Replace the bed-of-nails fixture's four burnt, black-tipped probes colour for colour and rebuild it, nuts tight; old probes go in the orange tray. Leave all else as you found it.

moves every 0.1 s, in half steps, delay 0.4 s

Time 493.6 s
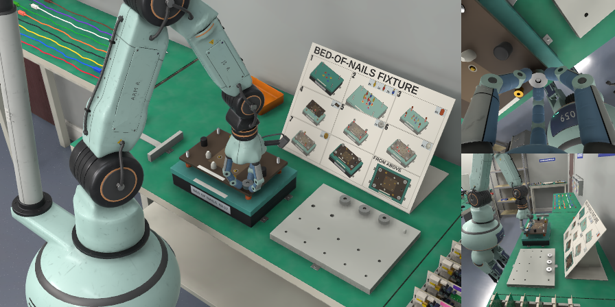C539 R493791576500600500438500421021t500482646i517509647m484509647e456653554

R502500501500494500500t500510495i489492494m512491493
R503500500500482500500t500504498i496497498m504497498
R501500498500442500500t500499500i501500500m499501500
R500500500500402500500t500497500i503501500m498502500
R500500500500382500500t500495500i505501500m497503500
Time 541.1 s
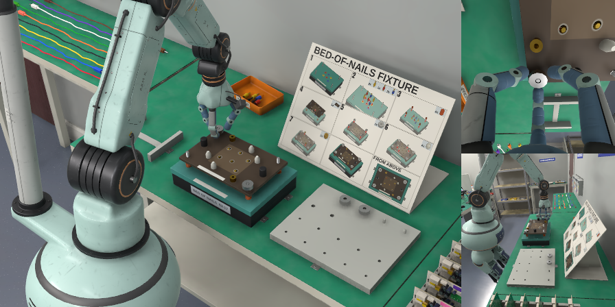C539 R474791631500600500414500450032t500476647i521512647m479512647e451662579

R500500500500500500500
hold
Rt500505500i495498500m505497500
hold
R500500500500502500500t500505500i495497500
R500500500500506500500t500505500i495497500m501499500
R500500500500514500500t500503499i497498499m504497498
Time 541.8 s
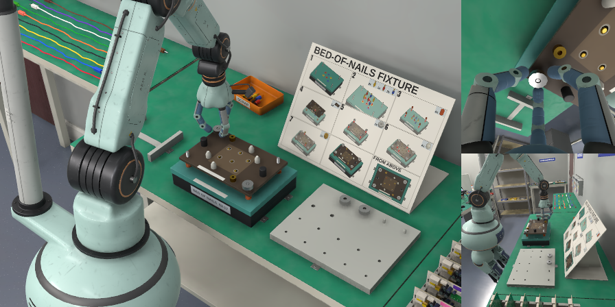C539 R474791631500600500442500418030t500477647i520512647m480512647e451662579

R500500500500554500500t500507496i491495495m510494495
R500502500500596500500t500510495i488493493m514491493
R500502500500618500500i487493493
R501500498500620500500t500511495i486493492m514491492
R501500498500620500500t500512494i484492491m516490491
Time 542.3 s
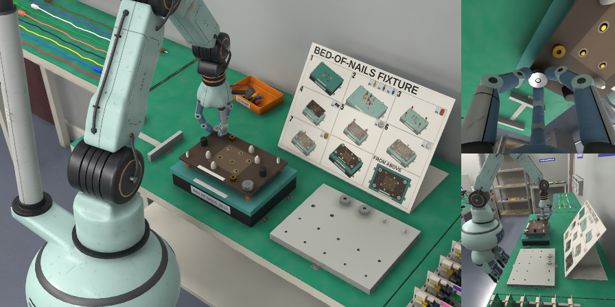C539 R474791631500600500434500424023t500481647i517510647m483511647e451662579

R500500500500620500500t500513494
R500500500500620500500
R500498500500620500500
R500500500500622500500
R500500500500620500500
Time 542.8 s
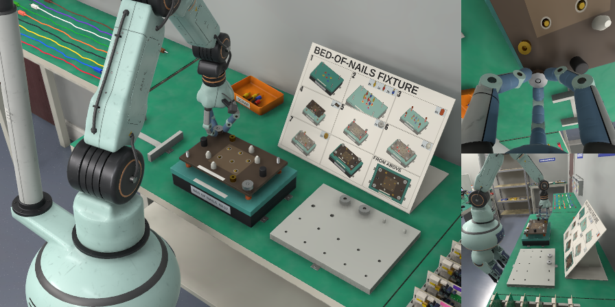C539 R474791631500600500403500522021t500482646i516509646m484510647e451663579

R498498499500622500500
R500500500500620500500
R500500500500620500500
R500498500500622500500
R500500500501620498500
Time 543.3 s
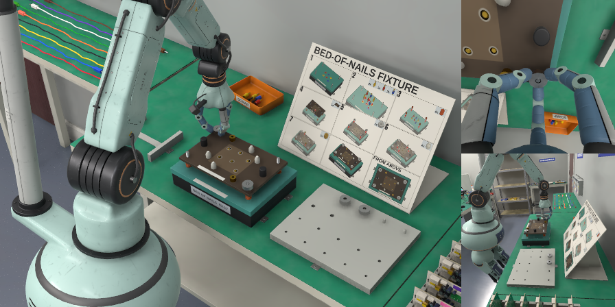C539 R474791631500600500490500599021t500482646i516509646m484510646e451663579

R500500500501620498500
R500498500502622501500
R500500500502622501500
R500500500500622500500
R500500500500620500500
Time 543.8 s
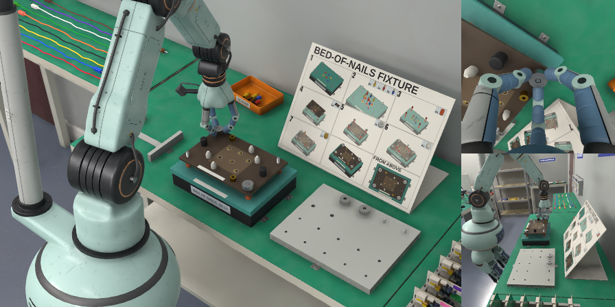C539 R474792631500600500578500562021t500482646i516509646m484510646e451662579

R500500500500620500500
R500498500500620500500
R500500500500620500500
R500500500500620500500
R500498500500620500500
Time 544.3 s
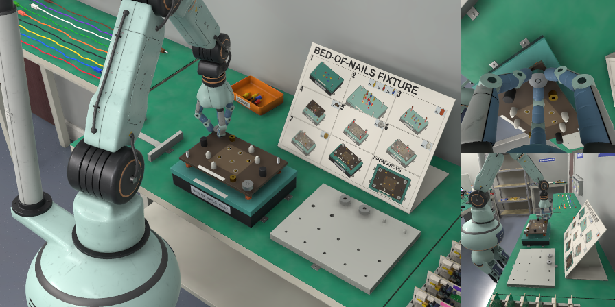C539 R474792630500600500584500446021t500482646i516509646m484510646e451663579

R500500500501612498500
R500500500501572498500
R501498498500528500500
Rt500511496i486493493m513491493
Rt500509496i487494494m512492494
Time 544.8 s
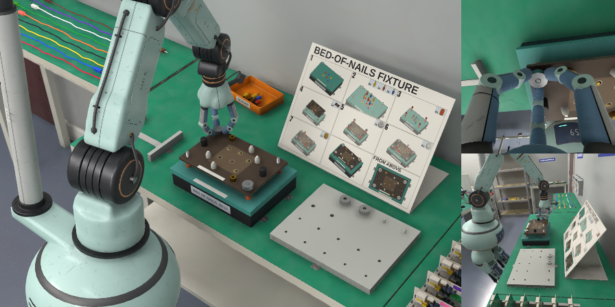C539 R474792631500600500491500400021t500482646i516509646m484510646e451663579

R500500500500498500500t500508497i490495495m510494495
R500500500500494500500t500503499i497498499m504498499
R500500500500482500500t500499500i501500500m499501500
R500500500500444500500t500497500i503501500m498502500
R500500500500406500500t500496499i503502499m497502499
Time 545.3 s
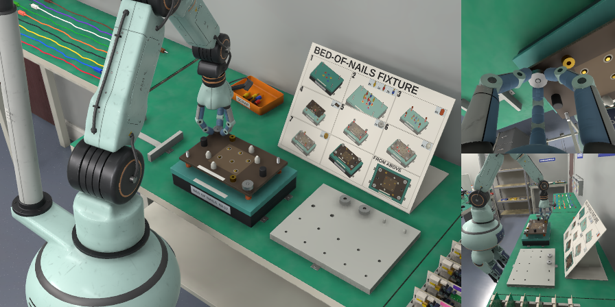C539 R474792631500600500479500402021t500481647i516509646m483509647e451662579

R500500500500386500500
R500500500500380500500m498501500
R500500500500380500500t500499500i502500500
R500500500500382500500
R500500500500380500500i501500501
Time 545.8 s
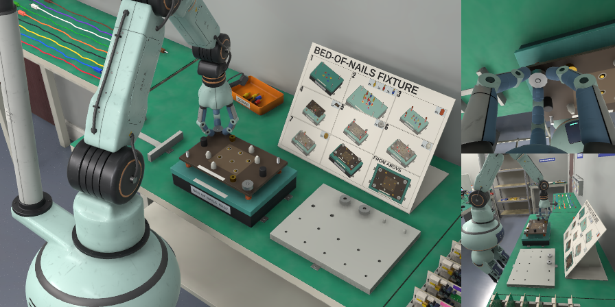C539 R474792631500600500529500404028t500478646i519511646m481511646e451662579

R500500500500382500500
R500500500500382500500
R500500500498382499500
R500500500498380499500
R500500500500380500500
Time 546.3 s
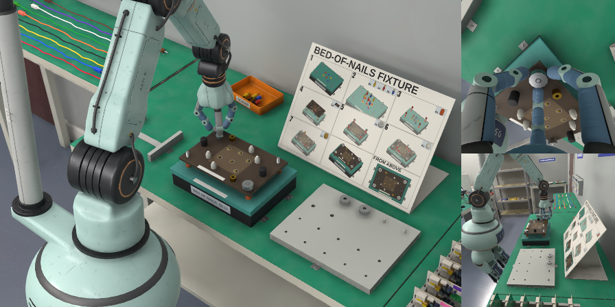C539 R474792631500600500600500495031t500476646i521512647m479512647e451662579

R500500500500384500500
R500500500500382500500
R500500500500382500500
R500500500500382500500
R500500500498382499500
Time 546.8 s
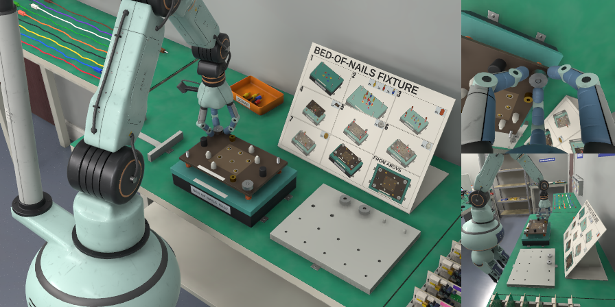C539 R474792630500600500550500587031t500476646i521512647m479512647e451662579

R500500500498382499500
R500500500500380500500
R500500500500382500500
R500500500498380499500
R500500500498390499500
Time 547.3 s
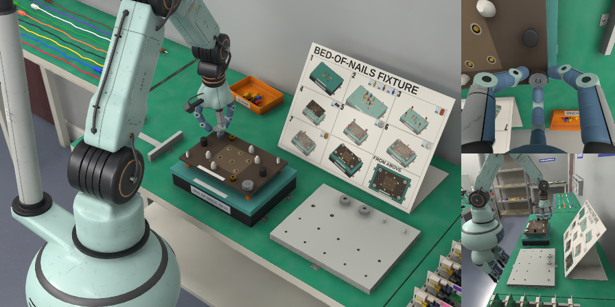C539 R474792631500600500445500584031t500476646i521512647m479512647e451662579

R500500500500430500500
R500500500500474500500
hold
hold
R500500500500502500500t500504501i495497500m504498500
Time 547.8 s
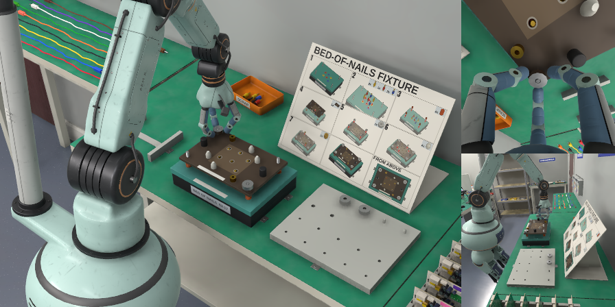C539 R474792631500600500400500503031t500476646i521512647m479512647e451662579

R500500500500506500500
R500500500500514500500t500504500i495497500m504497500
R500500500500528500500t500505500i499500500m505497500
R500500500500554500500t500503499i496498498m503498499
R500500500500578500500t500507497i490495495m509494495
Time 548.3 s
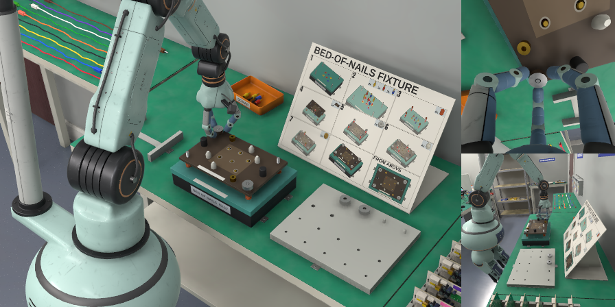C539 R474792631500600500400500504025t500479647i518510647m482511647e451662579

R501500498500588500500t500510495i486493493m512492493
R501500498502592501500m512491493
R500500500502592501500t500511495i486492492m513490492
R500500500500592500500t500512494i484490491m514489491
R500500500500592500500m515489491
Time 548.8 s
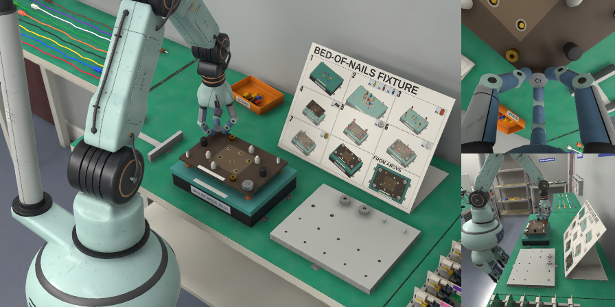C539 R474792631500600500421500561022t500481646i516510647m484511647e451662579

R500498500500590500500
R501498498500594500500
R501500498500592500500
R501498498500590500500
R500498500502590501500
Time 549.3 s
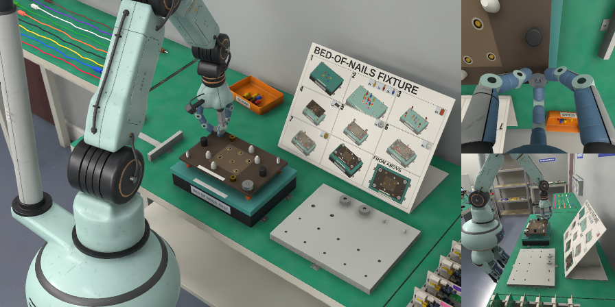C539 R474792631500600500486500599021t500481646i516509646m484510646e451663579

R500500500502592501500
R498498499500592500500m514488491
R498498499500594500500
R500500500500592500500
R500498500500590500500
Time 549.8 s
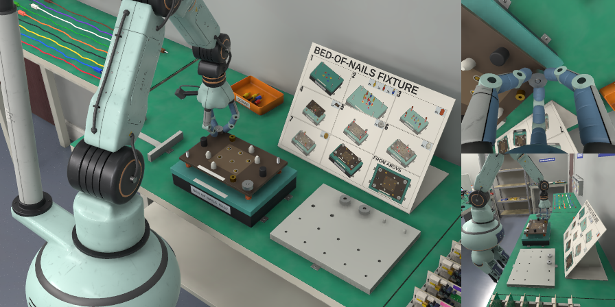C539 R474792631500600500572500570021t500481646i516509646m485511646e451663579

R500498500500586500500i482493491m512487491
R500500500500566500500
R500500500500476500500i481495491m511485492
Ri480496491m511488493
hold
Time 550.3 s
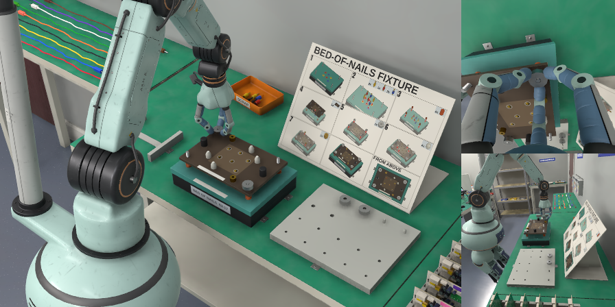C539 R474792630500600500600500495021t500481646i518507646m486510645e451663579

Ri482492491m514493493
R500500500
R500500500500500500500t500508497i489495495m509496496
R500500500500498500500t500501499i498499499m502499499
Rt500498500i501501500m498500500
R500500500500498500500t500496500i503502500m497501500
R500496500t500495500i505503500m495503500
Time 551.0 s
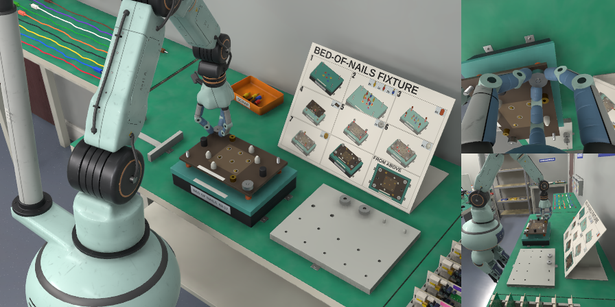C539 R474792630500600500599500512021t500481646i517509646m483507646e451663579

R500482500t500495500i505504499m496505500
R504470498500498500500i503502500m497504501
R512462491500496500500m499503501
R529460479500494500500
R558468461500490500500
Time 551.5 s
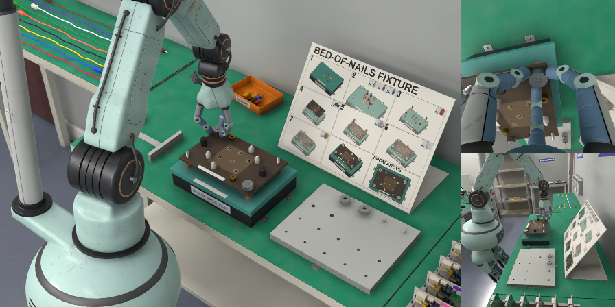C539 R474790630500600500599500514032t500476646i521512646m478510646e450662578

R581480444500486500500
R596492435500482500500
R602498430498478499500
R603500428498476499500
R605502429498474499500
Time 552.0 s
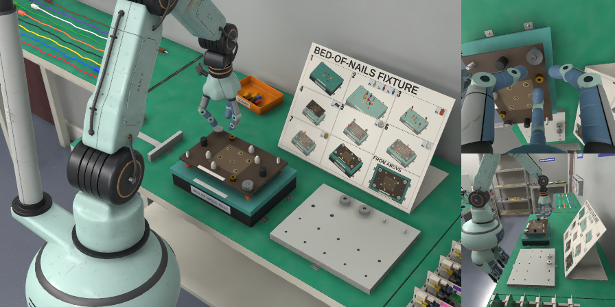C539 R483782624500600500598500520036t500474646i523513647m477513647e452658570

R605504429498472499500
R606508428498472499500
R603514428498472499500
R603522428498472499500
R601532431500472497500
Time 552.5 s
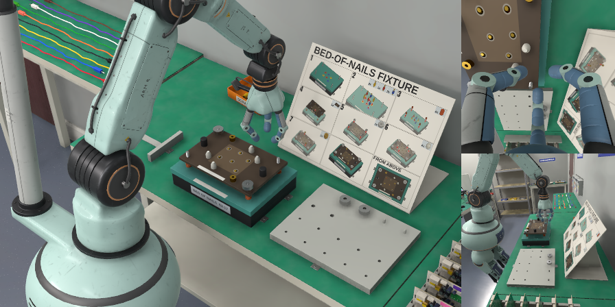C539 R511781605499600500591501541036t500474646i523513647m477513647e464660564

R600540433500474497500
R600546433498476499500
R594548436498478499500
R584554444500482497500
R568556454500486497500
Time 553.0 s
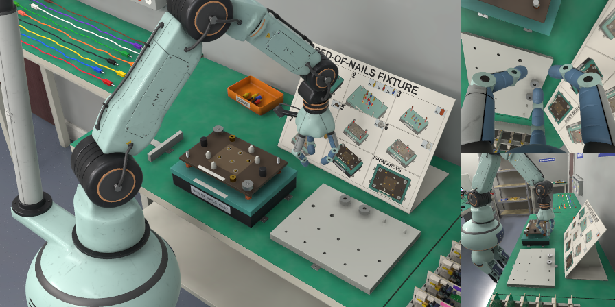C539 R539787586499600500578500563036t500474646i523513647m477513647e481669559

R546554470500490497500
R524548486500494497500
R508540496
R502530501
R500522503500500500500
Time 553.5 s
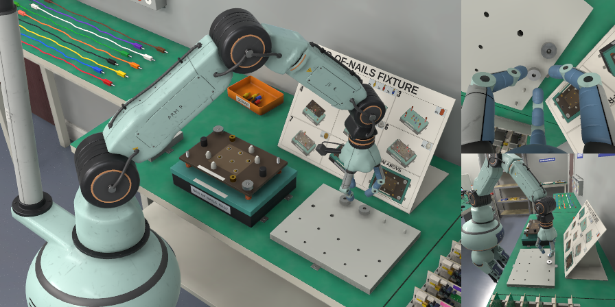C539 R561801571499600500566500575036t500474646i523513647m477513647e496685554

R500514500
hold
hold
hold
R500502500t500504500i496498500m505498500
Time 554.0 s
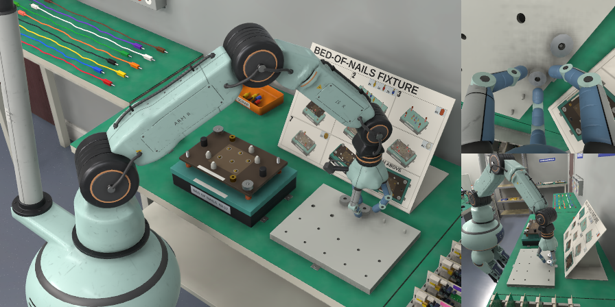C539 R563810570500600500564500577036t500474646i523513647m477513647e500690555

R500502500500498500500
R500502500t500504500i495498500m505498500
R500500500500498500500t500504500i495498500m505497500
R500500500500496500500t500504500i496497500m505497500
Rt500504501i495497500m502498500
R500500500500498500500t500501499i497498498m504498498
